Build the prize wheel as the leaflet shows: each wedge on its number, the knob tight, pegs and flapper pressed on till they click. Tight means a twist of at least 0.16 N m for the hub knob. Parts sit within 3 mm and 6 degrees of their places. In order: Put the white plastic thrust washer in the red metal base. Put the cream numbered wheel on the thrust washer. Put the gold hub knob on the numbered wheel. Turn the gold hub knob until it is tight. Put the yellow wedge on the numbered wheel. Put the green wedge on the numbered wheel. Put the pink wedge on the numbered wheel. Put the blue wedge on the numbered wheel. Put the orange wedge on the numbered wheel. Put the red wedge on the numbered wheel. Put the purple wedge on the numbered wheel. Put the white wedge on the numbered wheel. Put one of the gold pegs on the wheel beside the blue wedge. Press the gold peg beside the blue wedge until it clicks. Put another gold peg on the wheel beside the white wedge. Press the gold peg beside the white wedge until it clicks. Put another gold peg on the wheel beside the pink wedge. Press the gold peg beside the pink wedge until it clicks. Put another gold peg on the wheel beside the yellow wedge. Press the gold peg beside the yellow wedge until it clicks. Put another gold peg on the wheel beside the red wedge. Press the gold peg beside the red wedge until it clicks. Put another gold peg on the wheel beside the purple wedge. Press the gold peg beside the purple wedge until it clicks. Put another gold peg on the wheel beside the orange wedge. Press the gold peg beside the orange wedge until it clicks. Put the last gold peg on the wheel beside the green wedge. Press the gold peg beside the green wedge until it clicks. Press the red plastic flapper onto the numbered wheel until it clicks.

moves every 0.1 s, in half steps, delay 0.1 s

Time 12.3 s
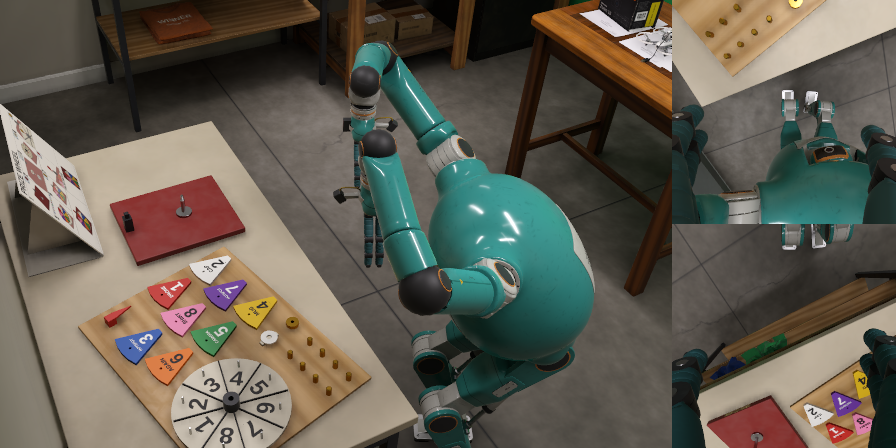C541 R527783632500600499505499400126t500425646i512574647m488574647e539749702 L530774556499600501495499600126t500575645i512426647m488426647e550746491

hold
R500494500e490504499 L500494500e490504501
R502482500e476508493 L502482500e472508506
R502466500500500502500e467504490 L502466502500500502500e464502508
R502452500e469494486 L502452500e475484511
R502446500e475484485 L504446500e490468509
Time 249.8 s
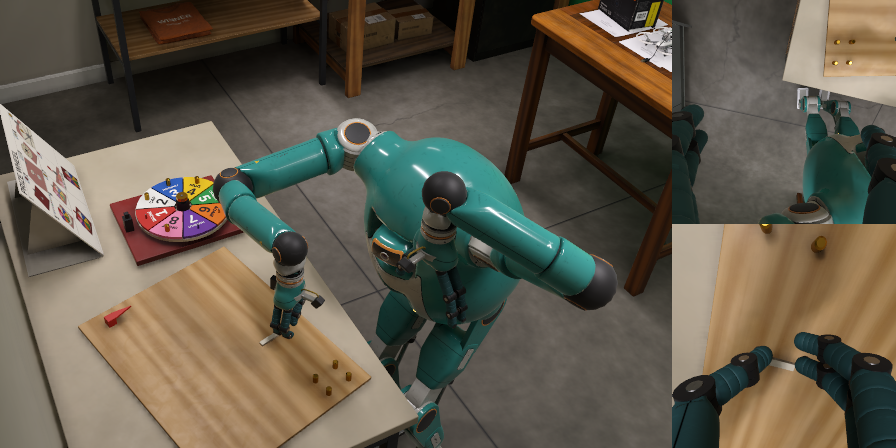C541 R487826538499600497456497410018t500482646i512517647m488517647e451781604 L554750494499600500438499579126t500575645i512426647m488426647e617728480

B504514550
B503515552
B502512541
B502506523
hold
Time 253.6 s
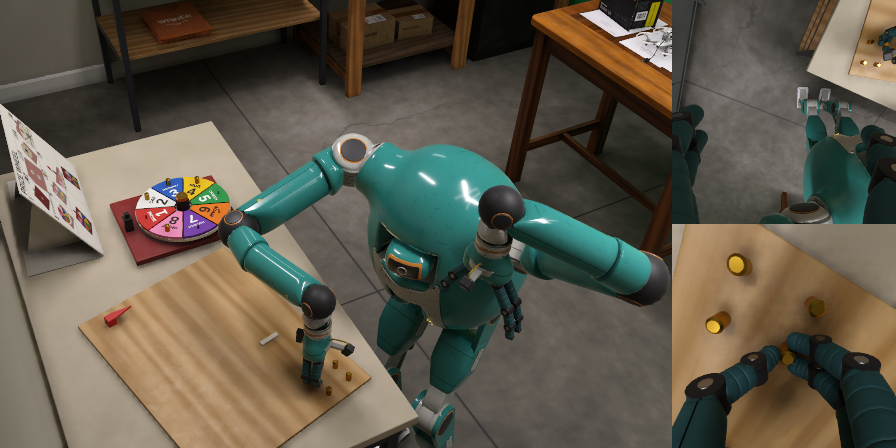C541 R502845519499600497471497404003t500489647i512510648m488509648e456792579 L575750486499600500426499568126t500575645i512426647m488426647e640728483

Rt500505497i500496498m500496498
hold
Ri500497498
Rm500496498
hold
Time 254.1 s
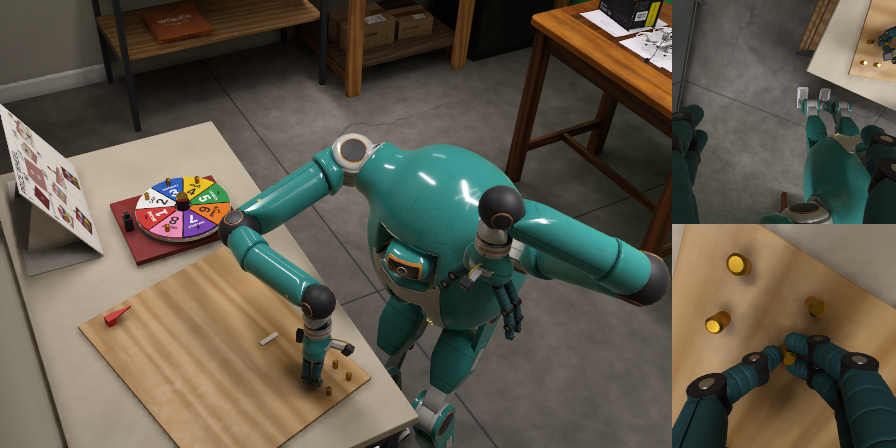C541 R502845519499600497471497404002t500490646i512509646m488509647e456792579 L575750486499600500426499568126t500575645i512426647m488426647e640728483

hold
R500486500
R498470502500502500500
R490444509500508500500
R481424521500514500500
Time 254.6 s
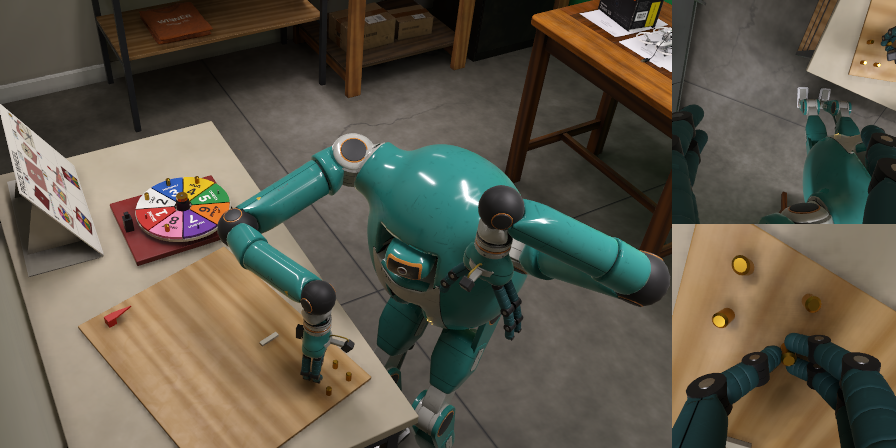C541 R502841519499600497470497405002t500490646i512509646m488509647e456790579 L575750486499600500426499568126t500575645i512426647m488426647e640728483

R456422545500526500500
R434438570502538500500e452460577
R417462587502552498500
R411482593502562500500
R411496595502568500500
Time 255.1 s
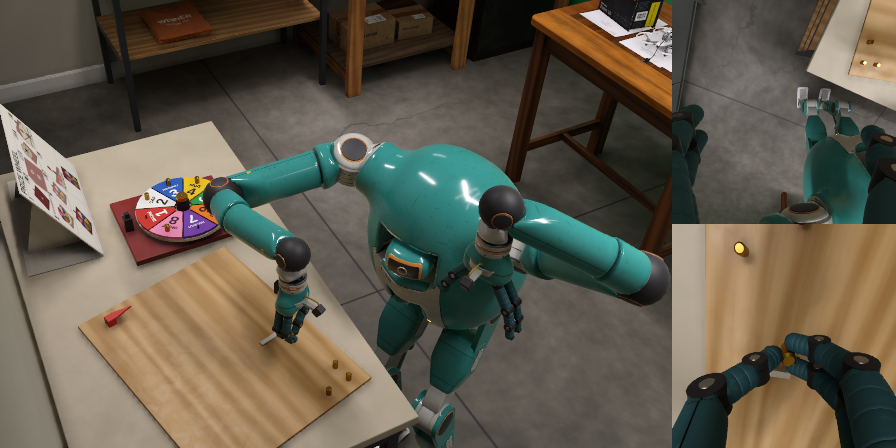C541 R484825538499600497434497425001t500490646i512509646m488509647e444780601 L574750486499600500426499568126t500575645i512426647m488426647e640728483

R411498593502572500500
R409500595502574500500t500504498i500499500
R411500595502572500500t500503498
R411500595502572500500
R409500595502574500500t500503499m500497499e521448619
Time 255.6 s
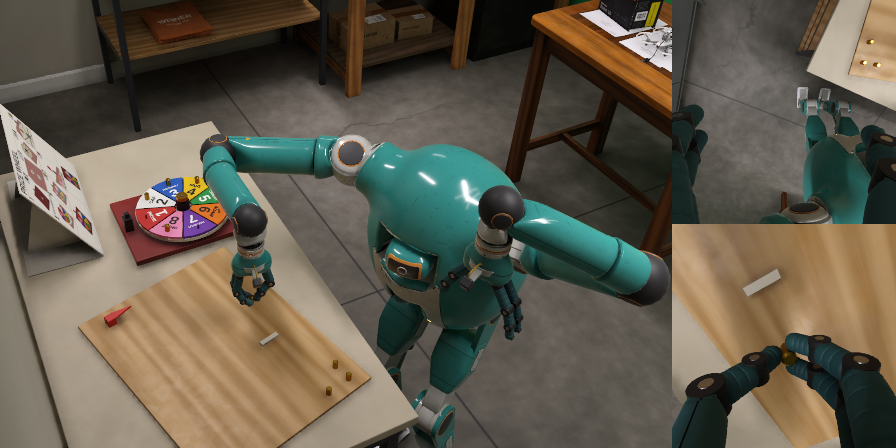C541 R459825564498600499402498483002t500490645i512509646m488509647e441773636 L575750486499600500426499568126t500575645i512426647m488426647e640728483

R411500593502572502500
R411500595502572502500
R409498595502572502500
R409498595502572500500
R411500595502572500500
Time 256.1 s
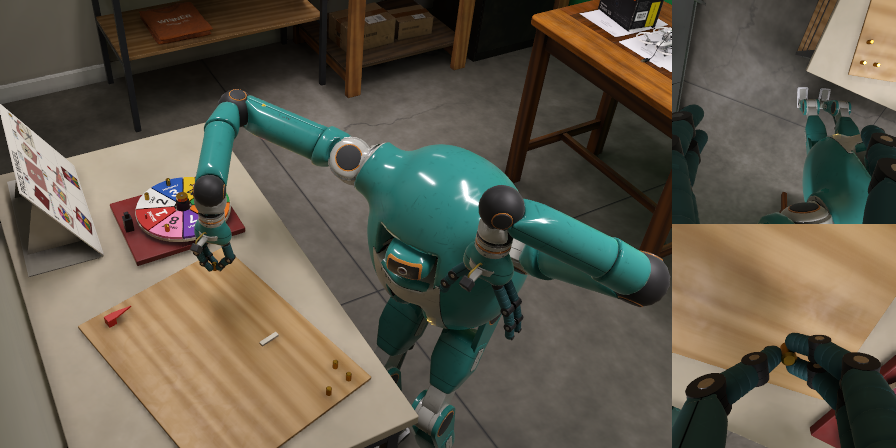C541 R438825587498600502410498543002t500490646i512509646m488509647e449761657 L575750486499600500426499568126t500575645i512426647m488426647e640728483

R411500595502572502500
R411500593502572502500
R411500595502572502500
R411500595502572502500
R411500595504572502500
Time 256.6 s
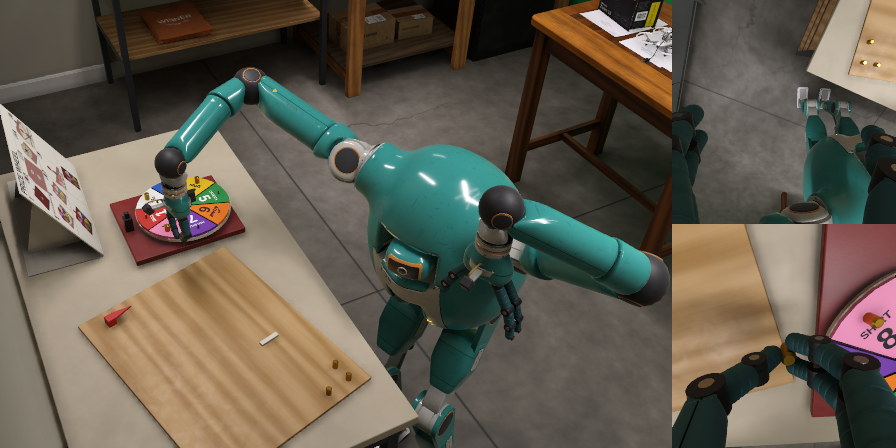C541 R411825615501600504463497593002t500490646i512509646m488509647e458750668 L575750486499600500426499568126t500575645i512426647m488426647e640728483

R411500593504570502500
R413502593502564502500
R423502584502552502500m500496498
R436502570502542502500t500504498i500498499
R457506547502528502500i500497499
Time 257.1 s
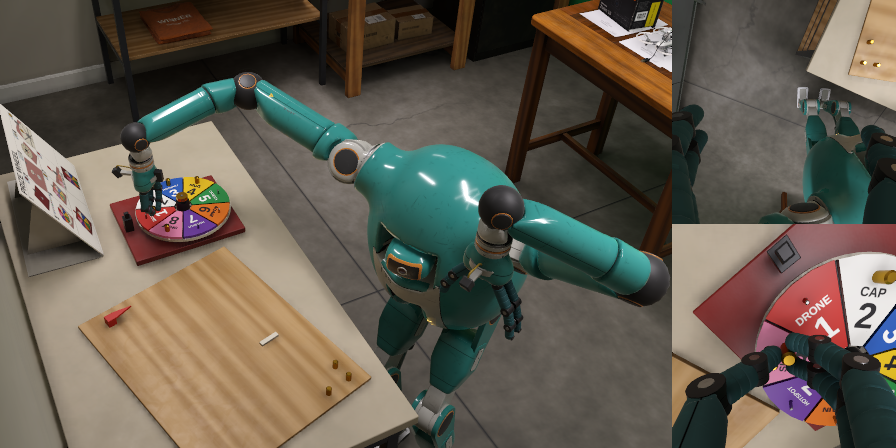C541 R391825636503600504514496599002t500490646i512509646m488509647e456754667 L575750486499600500426499568126t500575645i512426647m488426647e640728483

R475508525502516500500
R489506511502508500500i500498500
Rt500503499
hold
hold
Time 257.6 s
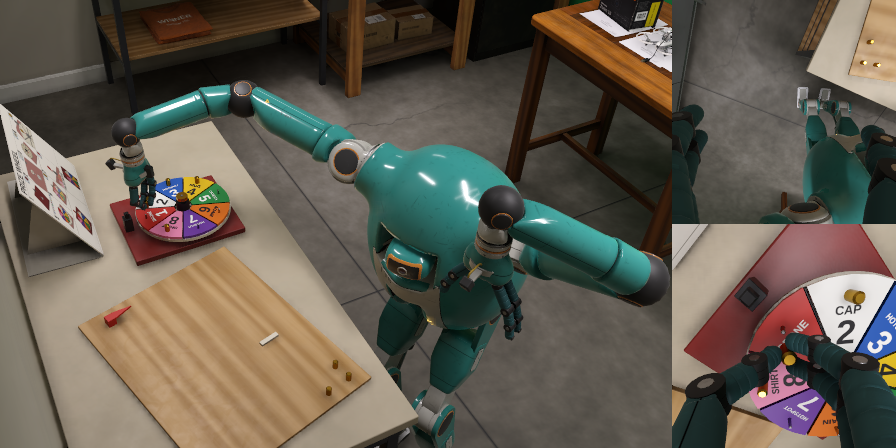C541 R386826641503600505525495597002t500490645i512509647m488509646e453758665 L575750486499600500426499568126t500575645i512426647m488426647e640728483

R498506498500498502500
R494512498502498502500
R494516498502500502500
R496518498502500504500
R498520500
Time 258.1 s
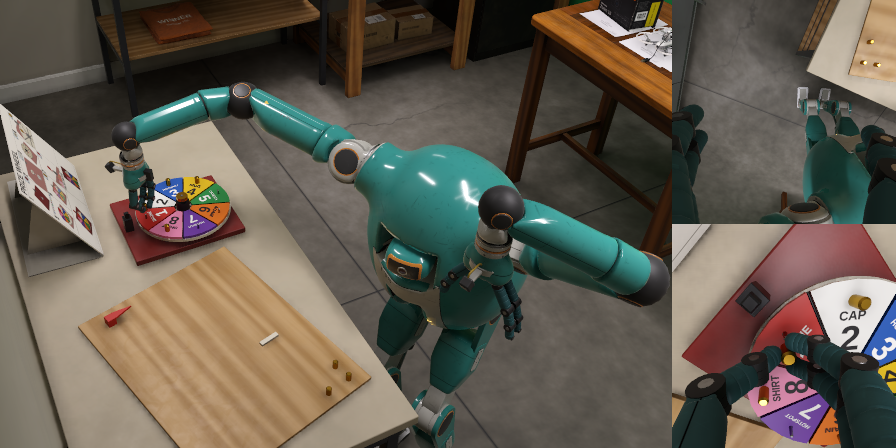C541 R384829641501600506525494597002t500490645i512509647m488509646e453760664 L574750486499600500426499568126t500575645i512426647m488426647e640728483

R500520500502498502500
R500522500
R500522500
R498518500
R500516500
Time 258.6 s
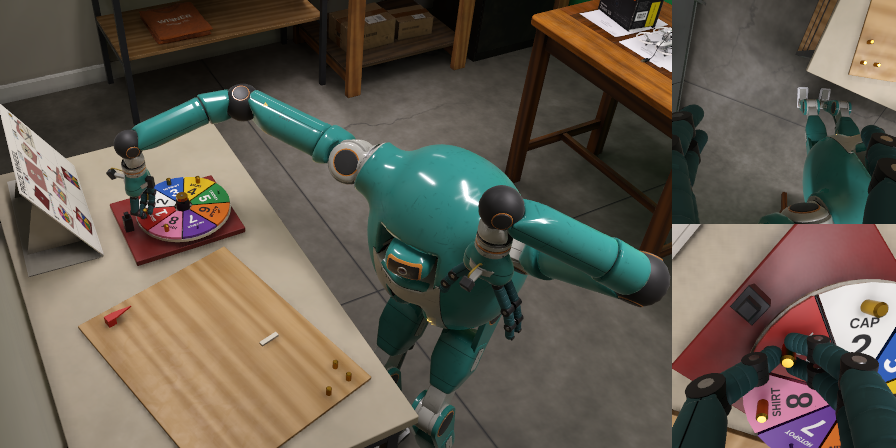C541 R384834641500600507524493597001t500490645i512509647m488508646e452761664 L575750486499600500426499568126t500575645i512426647m488426647e640728483

R500512500m500497499
R500508500500500500500t500504498i500497498
hold
hold
R500494500i500498500
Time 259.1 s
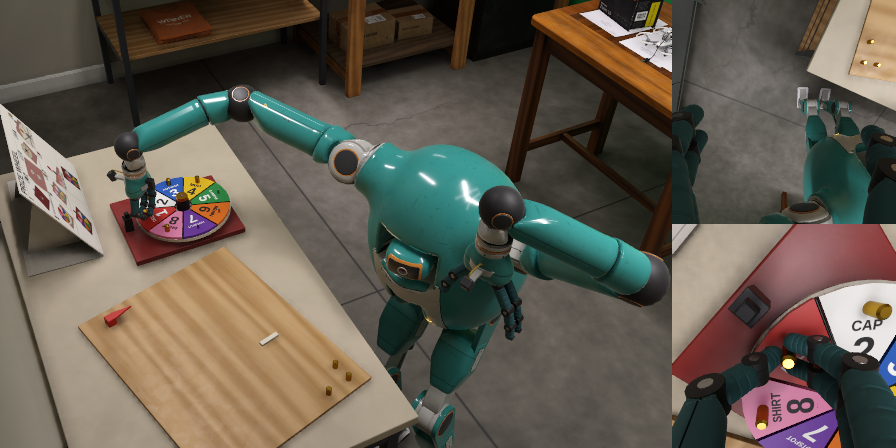C541 R384835641500600507524493597000t500491645i512508646m488508646e452761664 L575750486499600500426499568126t500575645i512426647m488426647e640728483

R500482500
R500472498502500498500
R500466498t500503499i500498499m500498499
R506472498
R512482499
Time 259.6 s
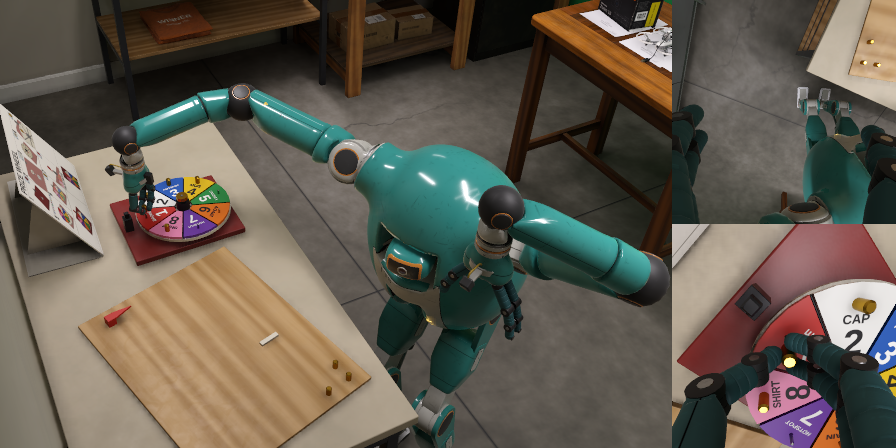C541 R385829641501600508524492597001t500490645i512509647m488509646e453759664 L575750486499600500426499568126t500575645i512426647m488426647e640728483

R510492499
R504498500500500498500
hold
hold
R494504502496500498500
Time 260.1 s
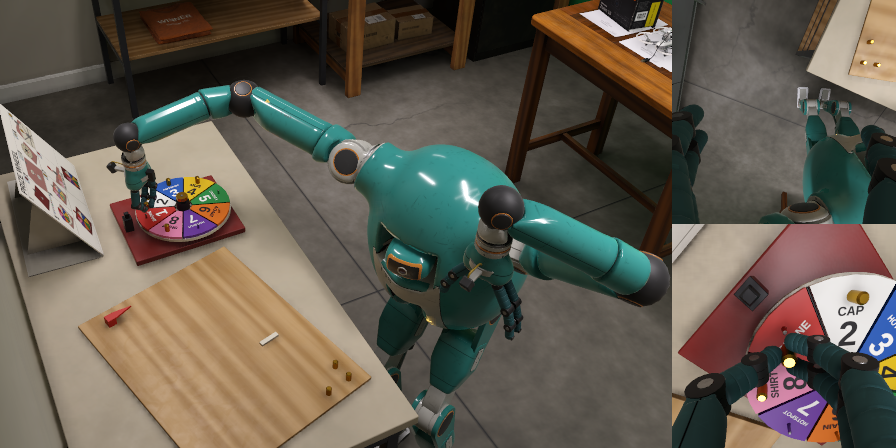C541 R386828641502600508524492597001t500490645i512509646m488509646e453758665 L574750486499600500426499568126t500575645i512426647m488426647e640728483

R490510505492502496500
R490518505490502495500
R492522504490500495500
R496524502494500496500e494510492
R498526500496500498500e494506492
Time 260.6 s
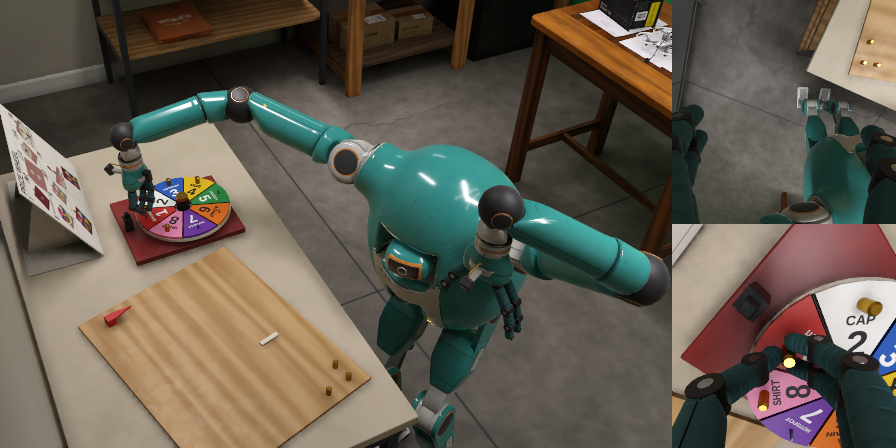C541 R384832642506600501524498597001t500490645i512509646m488509646e452762663 L574750486499600500426499568126t500575645i512426647m488426647e640728483

R500522500
R500518500
R500512500
Rm500497500
Rt500504499
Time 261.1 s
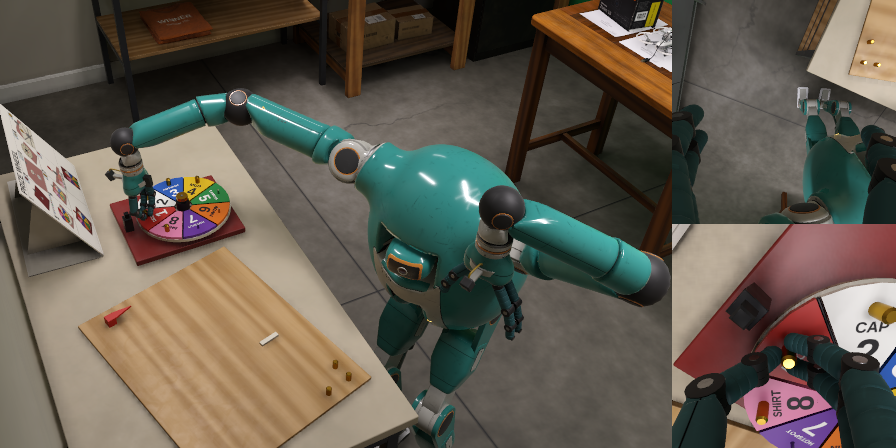C541 R384836642506600499524499597001t500490645i512508646m488508646e451763662 L575750486499600500426499568126t500575645i512426647m488426647e640728483

Ri500498499
Rm500497499
Rt500501499i500500499m500500499
R500502500t500495500i500505500m500505500
R500500500t500492500i500508500m500508500
Rt500491501i500508501m500508501
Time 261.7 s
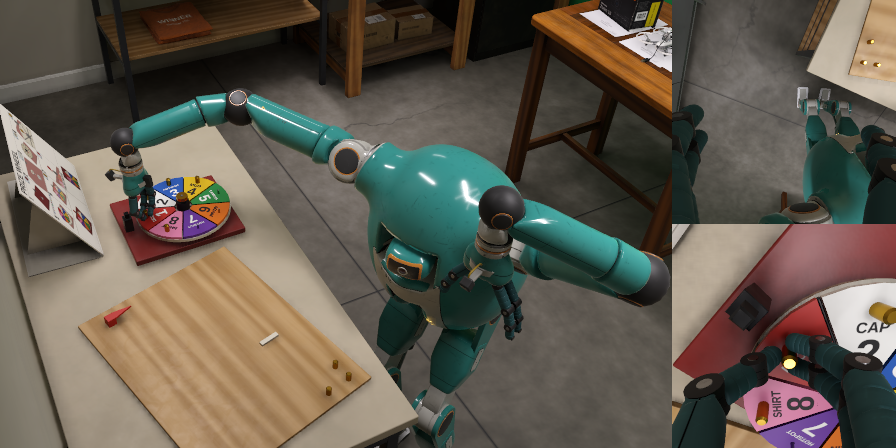C541 R384836641506600499524499597005t500489645i512510646m488510646e451763662 L575750486499600500426499568126t500575645i512426647m488426647e640728483

Rt500495500i500507501m500507500
R500498500t500498500i500503501m500503500
Rm500501500
hold
R500498500i500499500
R500492500
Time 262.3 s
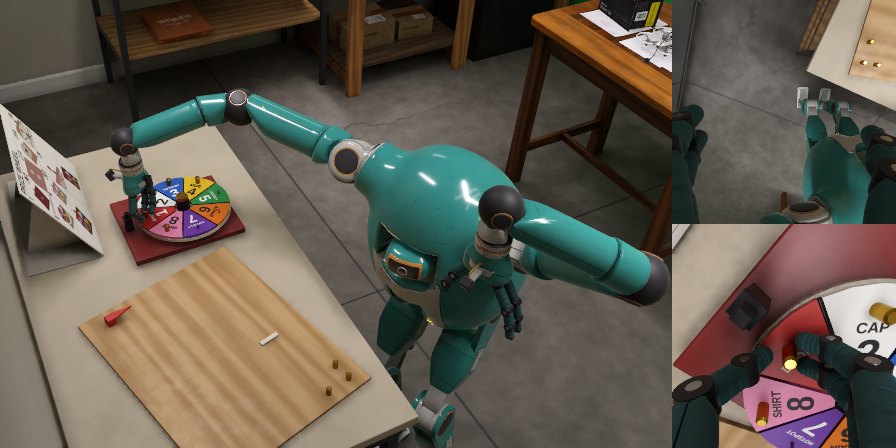C541 R384835642506600499524499597019t500482645i512518647m488518647e451763662 L575750486499600500426499568126t500575645i512426647m488426647e640728483

R500482500
R500472502
R502466506
R505476520
R508494532
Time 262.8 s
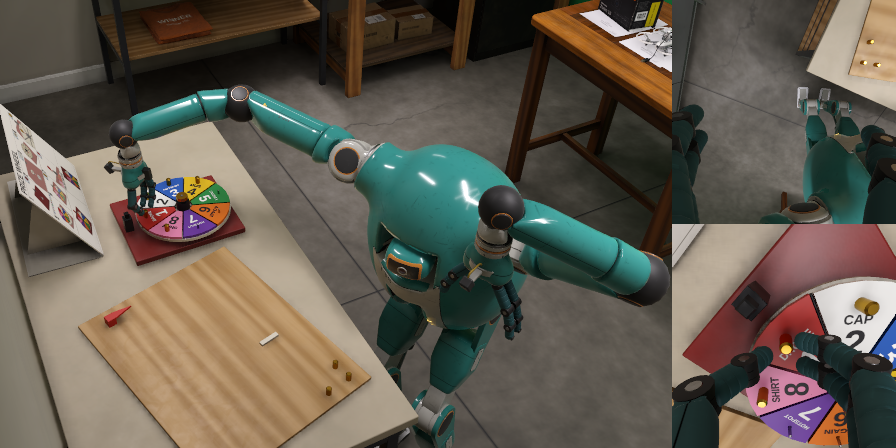C541 R384829643506600499524499597018t500482645i512517647m488518647e452761663 L575750486499600500426499568126t500575645i512426647m488426647e640728483

R508514528
R505528514
R502530504
R502532502
R500526502t500499501
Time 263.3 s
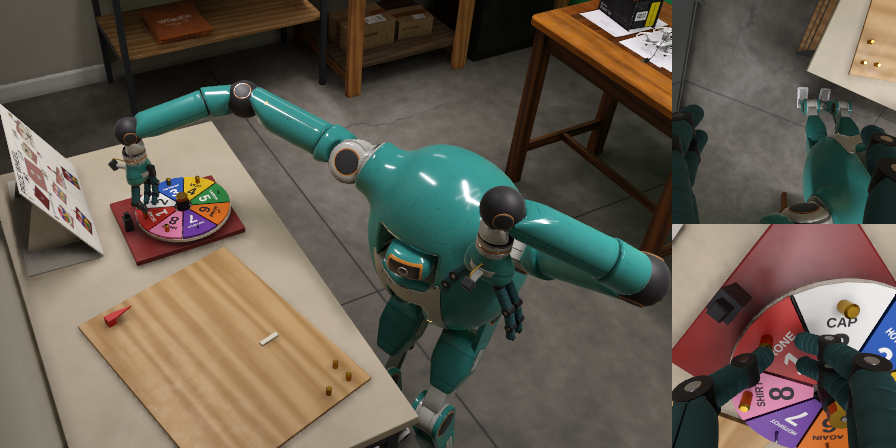C541 R385832647505600498524500597016t500484644i512517647m488518647e453759665 L575750486499600500426499568126t500575645i512426647m488426647e640728483

R502522504
Rt500497503
R502522504504500496500t500496503
hold
Rt500495503
R504520504
R504510502t500494503
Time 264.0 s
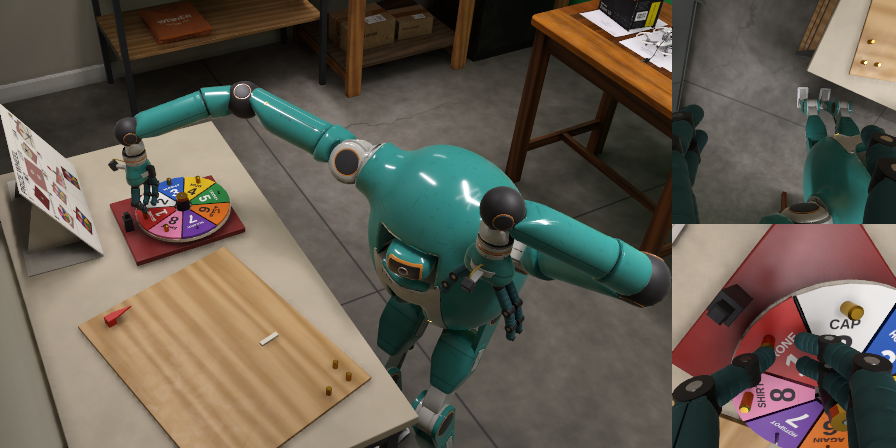C541 R385832647505600498525501597016t500484644i512517647m488518647e453759665 L575750486499600500426499568126t500575645i512426647m488426647e640728483

R506498498t500494503
R525486481502494498500
R548476459502486498500
R575478438500470498500t500501500
R592492423500452498500t500503499
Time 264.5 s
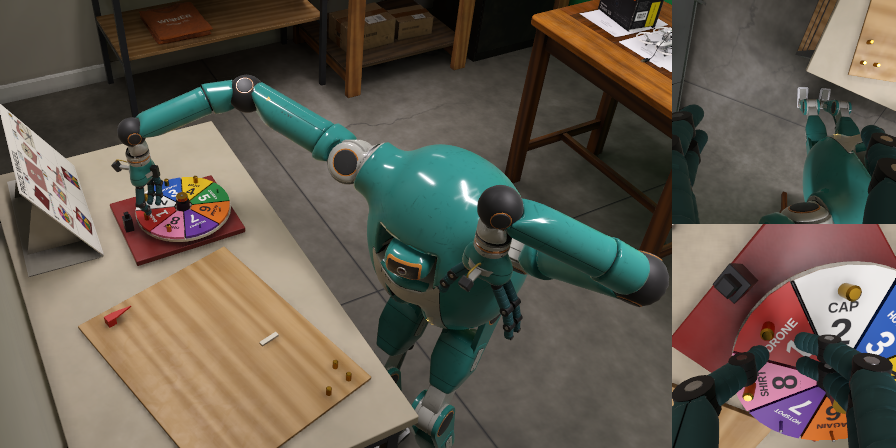C541 R392828641506600500517499598022t500478647i512517647m488518647e458752668 L574750486499600500426499568126t500575645i512426647m488426647e640728483

R598500418500434498500t500503498
R597500416498420496500
R599500416496412496500t500501499
R599500416498410496500
R599500416498408498500
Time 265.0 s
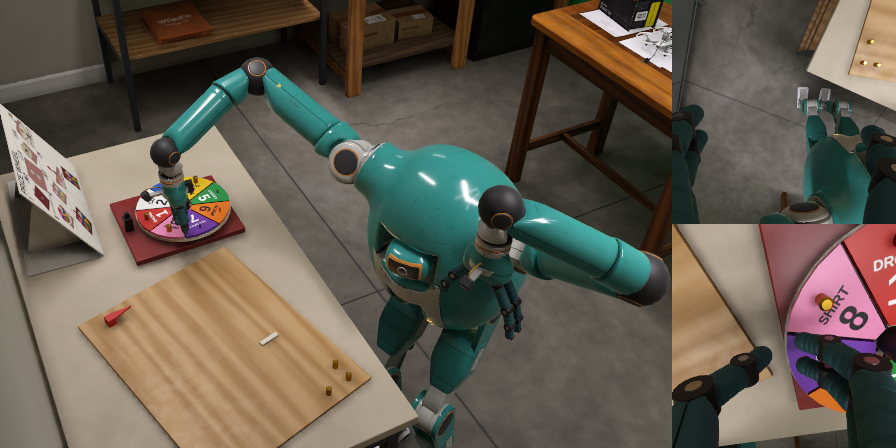C541 R419828619506600504451500587019t500481646i512517647m488518647e462745670 L575750486499600500426499568126t500575645i512426647m488426647e640728483

R599502416496408496500
R599500416496408496500
R599500416496410498500
R599502416496410498500
R599502416496410498500e449564445
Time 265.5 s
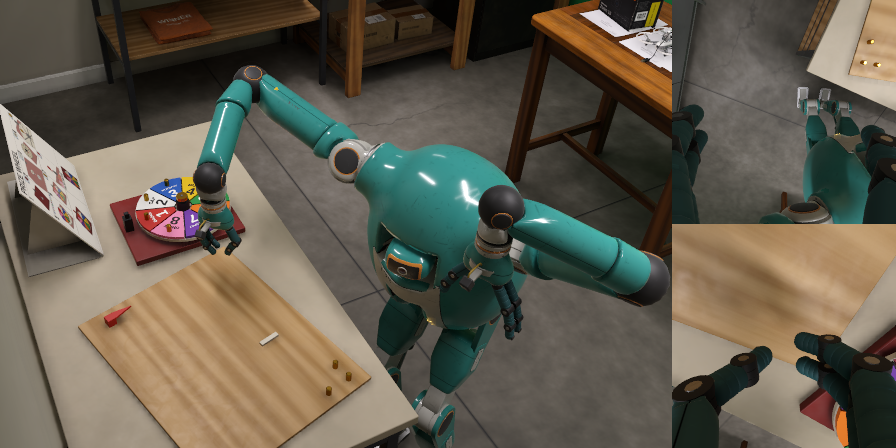C541 R446828597502600505402501519019t500481646i512517647m488518647e454755665 L575750486499600500426499568126t500575645i512426647m488426647e640728483

R599500416496408498500
R599500416496408498500
R599502416496410498500
R599500416496410498500
R599500416496410498500
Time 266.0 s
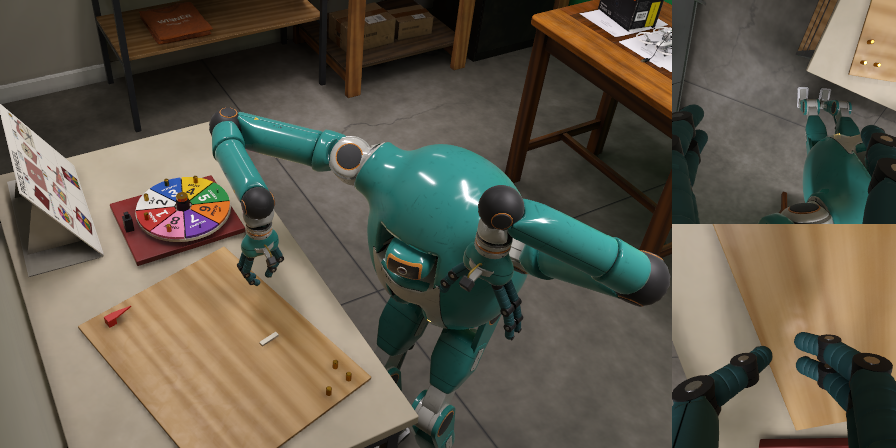C541 R473828575499600502422501438019t500481646i512517647m488518647e441775637 L574750486499600500426499568126t500575645i512426647m488426647e640728483

R598502418496414498500
R590502427496424500500
R577500440496438500500
R554500459496458498500
R531500474498476498500
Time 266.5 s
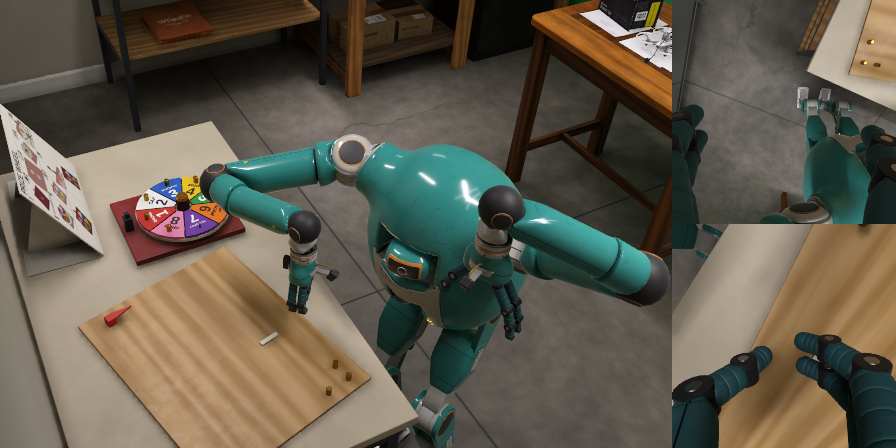C541 R497828556499600498480498402019t500481646i512517647m488518647e443784605 L575750486499600500426499568126t500575645i512426647m488426647e640728483

R513500487500490498500
R504500496500496500500
hold
hold
hold
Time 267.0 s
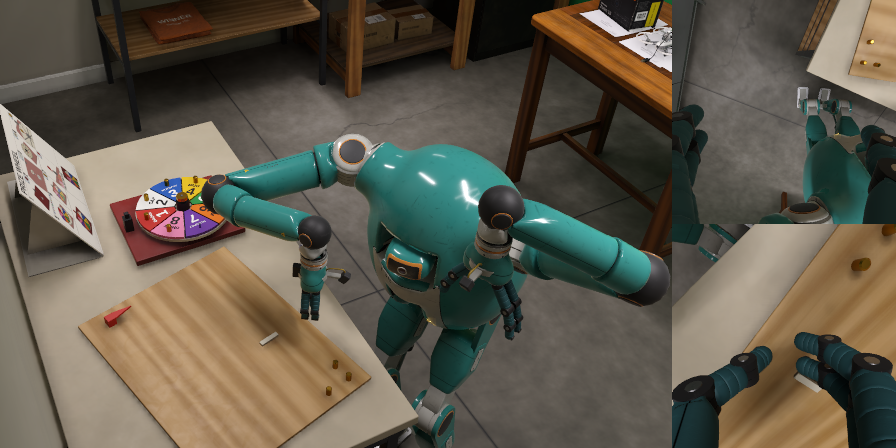C541 R499828553499600498488498401019t500481646i512517647m488518647e444785602 L575750486499600500426499568126t500575645i512426647m488426647e640728483

B501503498
B502509495
B504515491
R504500498 B506521488
B507525485
B508529483
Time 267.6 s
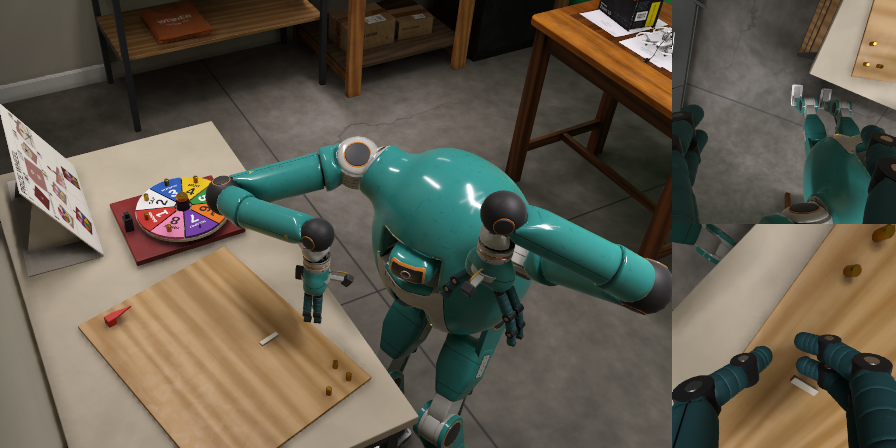C541 R502828549499600498485497401019t500481646i512517647m488518647e449785599 L575750480499600500428499570126t500575645i512426647m488426647e640728473

B509533481
B510535480
B510535479
B510535480
B509533480
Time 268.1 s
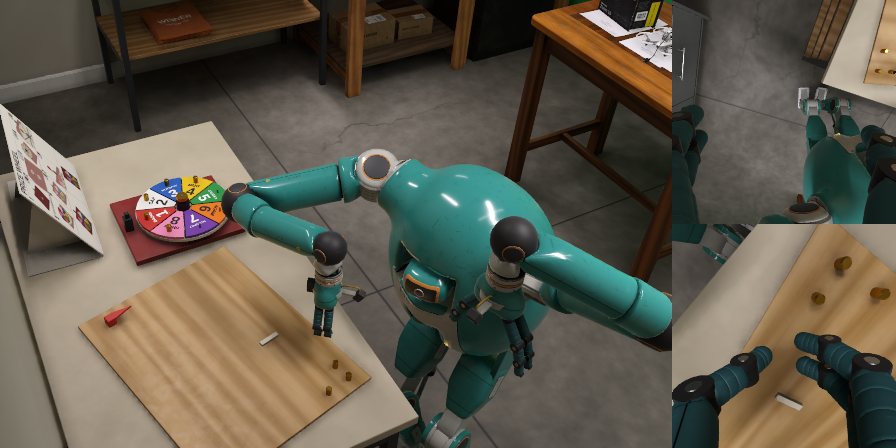C541 R509828539499600498478498403019t500481646i512517647m488518647e459785592 L576750464499600500434499575126t500575645i512426647m488426647e641728452

B509531482
B508527484
B506523487
B504518489
B503512493
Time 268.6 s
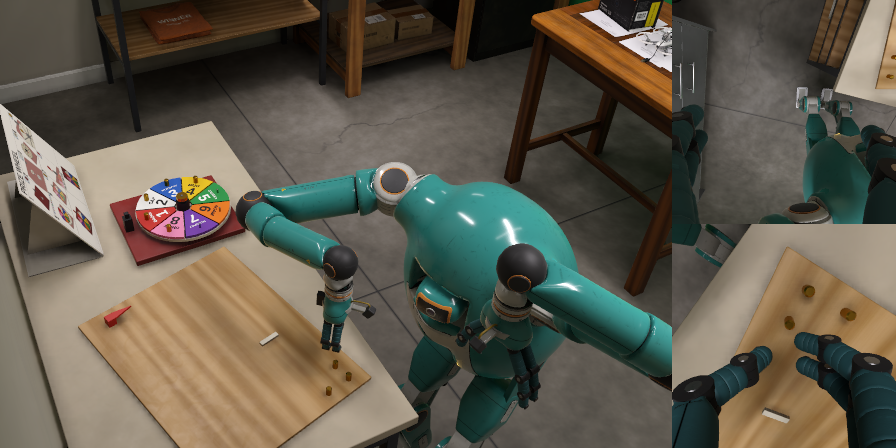C541 R513828530499600498472498404019t500481646i512517647m488518647e466785587 L576750451499600500438499578126t500575645i512426647m488426647e640728438

B502505497
hold
hold
hold
hold
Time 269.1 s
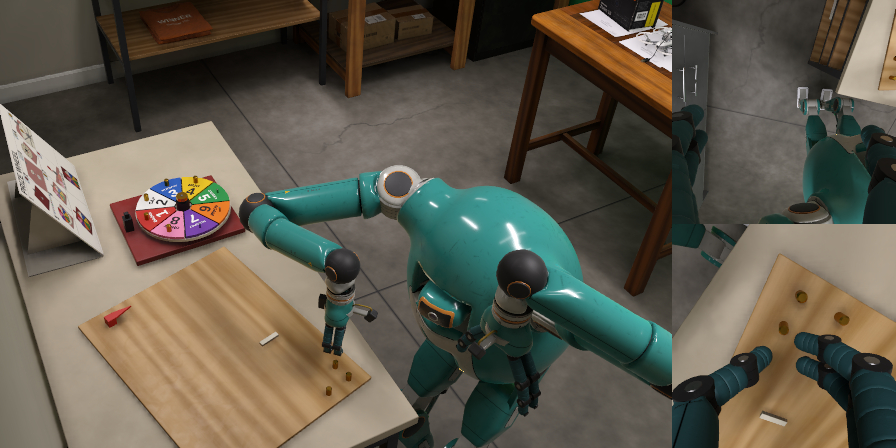C541 R513828529499600498471498404019t500481646i512517647m488518647e467785586 L576750449499600500439499579126t500575645i512426647m488426647e640728435

hold
hold
hold
hold
hold
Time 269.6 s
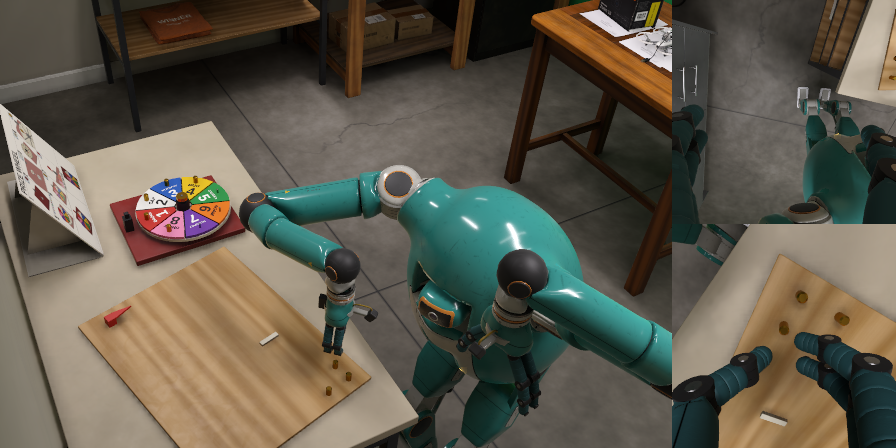C541 R514828529499600498471498404019t500481646i512517647m488518647e467785586 L576750449499600500439499579126t500575645i512426647m488426647e640728435

R500510500
R498520502
R498538502
R498552502498500500500
R498558502
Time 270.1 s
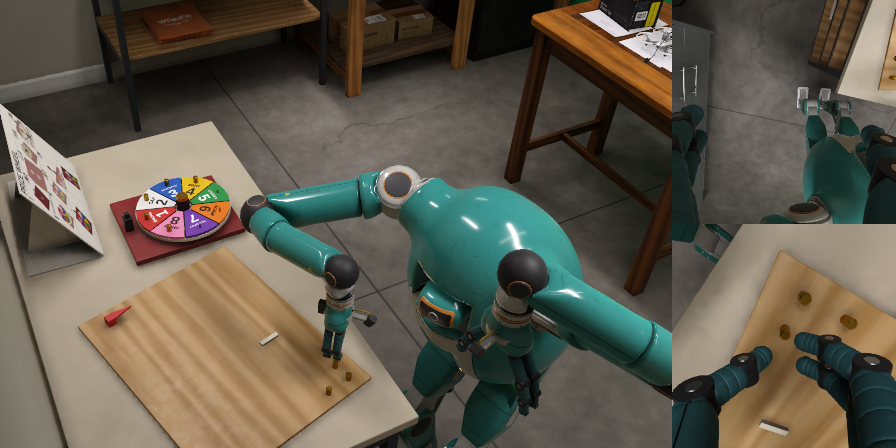C541 R513834529499600498471498404019t500481646i512517647m488518647e468787587 L576750449499600500439499579126t500575645i512426647m488426647e640728435

R500556502
R500542500
R500526500
R500514500
hold
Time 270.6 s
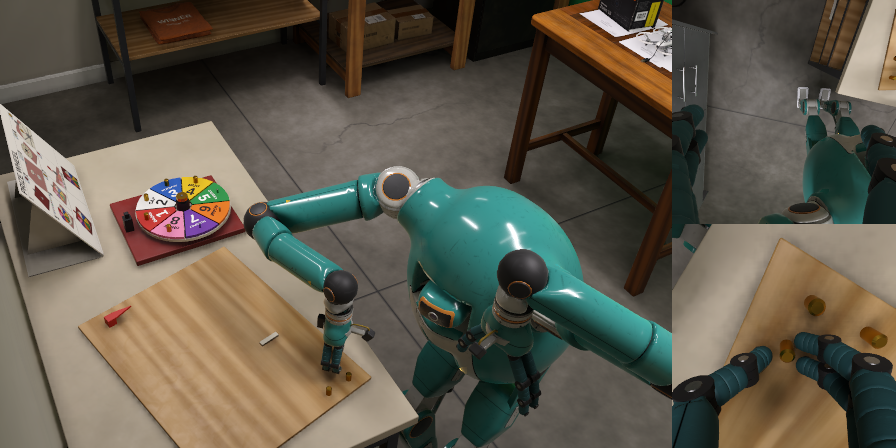C541 R513845529499600497471497404019t500481646i512517647m488518647e469795590 L576750449499600500439499579126t500575645i512426647m488426647e640728435

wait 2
Rt500505500i500495500m500495500
hold
Rt500505500i500494500m500495500
Rt500505500i500494500m500495500
Rt500505500i500494500m500495500
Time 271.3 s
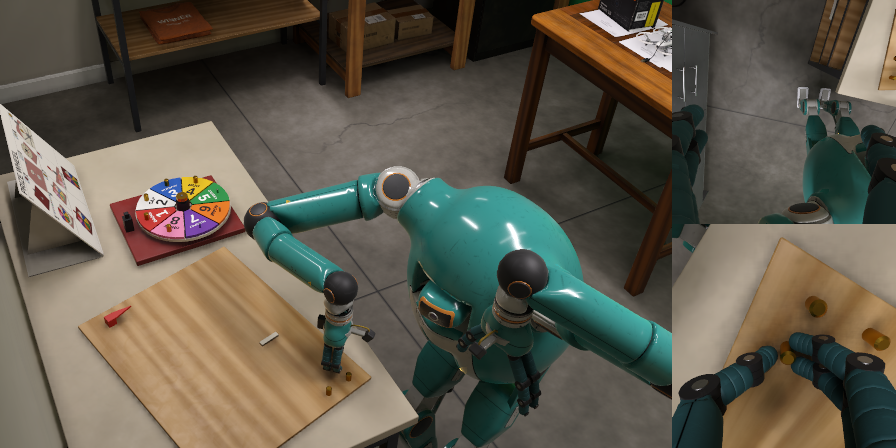C541 R513845529499600497471497404009t500486646i512512647m488513647e469795590 L576750449499600500439499579126t500575645i512426647m488426647e640728435

Rt500505500i500494500m500495500
Rt500500499i500499500m500495500
Rt500502499i500497499m500499500
Rt500505498i500495498m500497499
Rt500506498m500498499
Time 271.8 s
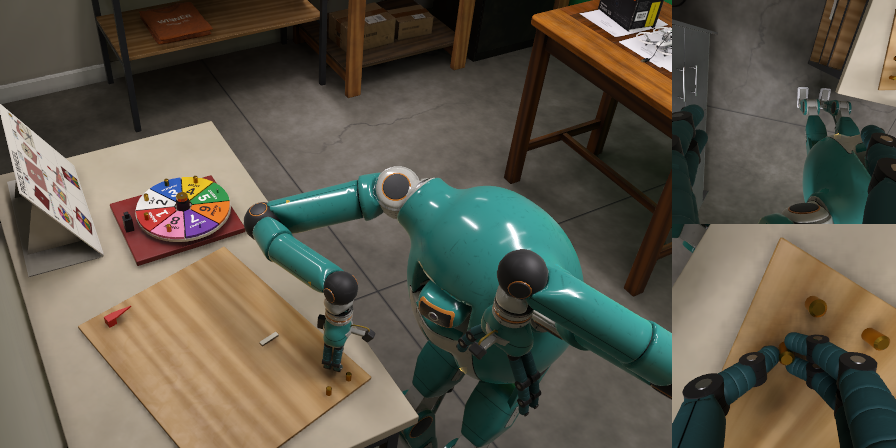C541 R513845529499600497471497404003t500489646i512508647m488509647e469795590 L576750449499600500439499579126t500575645i512426647m488426647e640728435

Ri500496498
hold
hold
R500486500500502498500
R500470502
